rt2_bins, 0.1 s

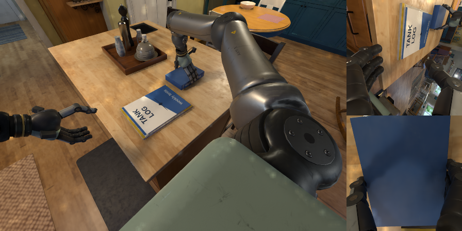R 611 -610 33, 2 -27 -96, -100 0 -2, 126, tips 0 -79 143, 23 77 145, 0 78 144, -23 79 143. L 531 -30 141, -1 -79 -62, -1 -62 79, 79, tips 0 49 145, 23 -48 147, 0 -47 146, -23 -48 147. Camera 113 -54 541, 46 -43 -78, -68 -74 0

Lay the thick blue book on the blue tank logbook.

0 128 128 135 128 128 128 4 128 128 128 128 128 128 128 128 128 128 128 128 128 128 128 128 128 128 94 128 128 128 128 128 128 128 128 128 128 128 128
